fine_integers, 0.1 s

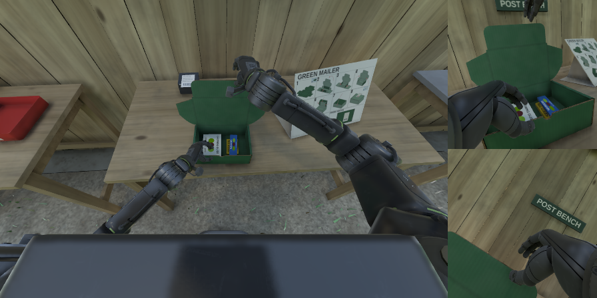R 612 -41 1156, 59 26 -76, 79 1 61, 34, tips 13 16 105, 18 63 105, 3 63 105, -11 63 102, -23 65 92. L 448 55 923, 28 -59 -76, -95 -6 -31, 30, tips 13 -18 104, 20 -61 105, 5 -61 105, -8 -34 56, -18 -33 50. Base. Head 0 58. Camera 122 0 1473, 53 0 -85, 0 -100 0
61167,-4104,115573,18190,20126,9106,3405,1293,1635,10467,1771,6293,10544,344,6307,10523,-1087,6339,10211,-2265,6510,9175,44778,5483,92306,19052,-19948,9681,2992,1259,-1811,10420,1990,-6069,10519,535,-6056,10494,-822,-3357,5562,-1766,-3279,5000,0,0,0,2,10106

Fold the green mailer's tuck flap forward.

61185,-4095,115133,18192,20129,9099,3223,1296,1893,10467,1770,6046,10543,345,6054,10524,-1088,6082,10210,-2268,6252,9175,44789,5478,91876,19062,-19946,9706,2866,1266,-2003,10420,1989,-5823,10518,537,-5859,10492,-827,-3370,5570,-1808,-3273,5024,16,9,1,-18,10101
